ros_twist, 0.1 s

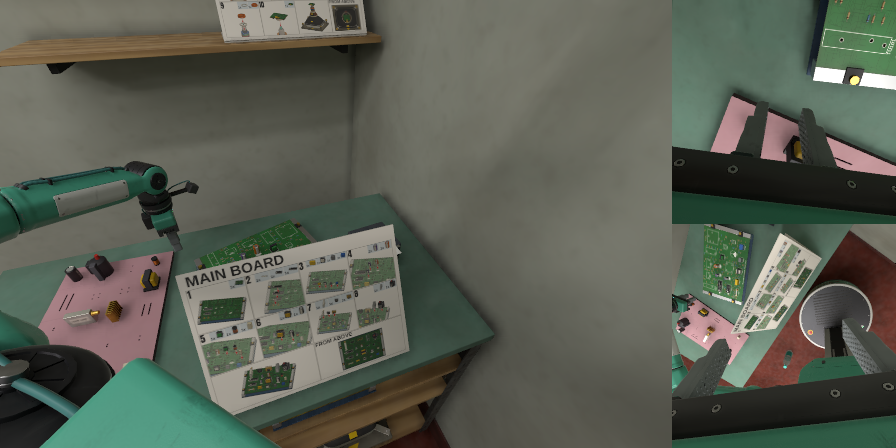R 459 76 1499, 8 18 -98, -4 -98 -19, 110. L 456 709 870, 0 0 -100, -51 -86 0, 30. Base. Camera 130 42 1443, 68 35 -65, 45 -89 0

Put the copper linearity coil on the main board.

right_twist: {linear: {x: 0.000, y: 0.000, z: 0.000}, angular: {x: 0.00, y: 0.00, z: 0.00}}
right_gripper: {position: 0.110}
left_twist: {linear: {x: -0.109, y: 0.164, z: -0.053}, angular: {x: 0.00, y: 0.00, z: 0.00}}
left_gripper: {position: 0.030}
cmd_vel: {linear: {x: 0.000, y: 0.000}, angular: {z: 0.00}}
